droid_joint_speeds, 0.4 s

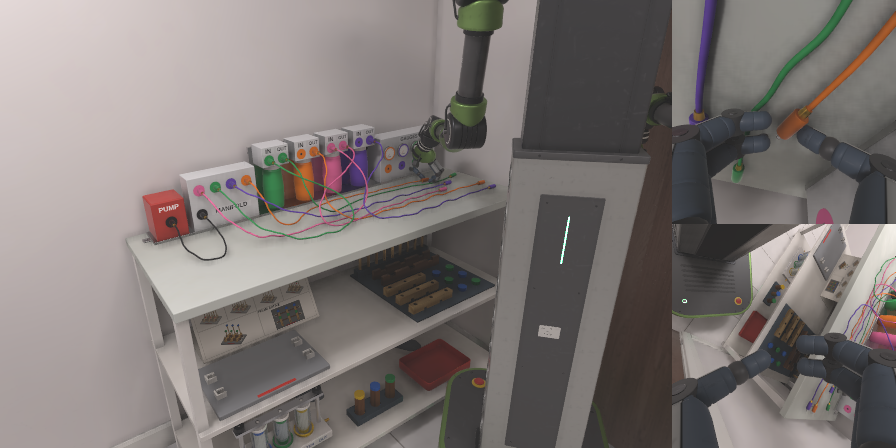R joints -19 -43 140 0 -99 -81, 169 -96 150, -13 63 -77, -11 76 64, 22, tips 0 -20 129, 12 19 131, -12 19 130. L joints 19 4 81 -25 -52 -115, 542 385 4, 23 -14 -96, 37 93 -4, 22, tips 0 20 130, 12 -19 131, -12 -19 130. Torso joints 758. Base. Camera -1202 175 591, 87 29 -40, 30 -95 -4

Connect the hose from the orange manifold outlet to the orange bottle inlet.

[0.00, 0.00, 0.00, 0.00, 0.00, 0.00, 0.83, 0.000, 0.000, 0.000, 0.000, 0.000, 0.000, 0.000, 0.000, 0.000, 0.19, -0.04, 0.03, 0.67, 0.22, -1.09, 0.82, 0.000, 0.000, 0.000, 0.000, 0.000, 0.000, 0.000, 0.000, 0.000, 0.000, 0.000, 0.000, 0.000]
